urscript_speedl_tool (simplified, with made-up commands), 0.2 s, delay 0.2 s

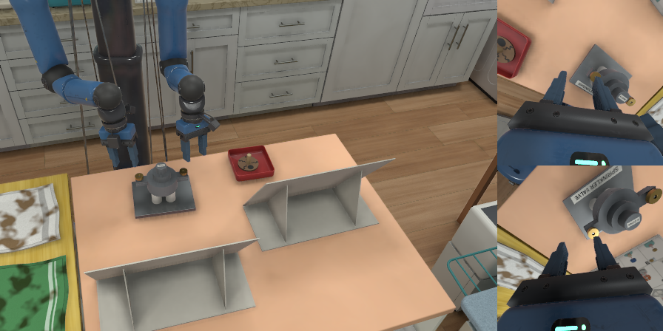R -297 1016 1043, 14 98 -14, 98 -16 -10, 50. L -92 1015 1094, 5 98 -19, -77 -8 -63, 50. Base. Camera 2040, 5 69 72, 100 -8 0

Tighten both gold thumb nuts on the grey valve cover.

right: speedl(in_tool([-0.003, -0.052, -0.060, -0.23, -0.23, 0.11]), a=5)
right: rq_move(119)
left: speedl(in_tool([0.015, -0.061, -0.050, -0.08, 0.28, -0.18]), a=5)
left: rq_move(118)
set_base([0.000, 0.000, 0.00])
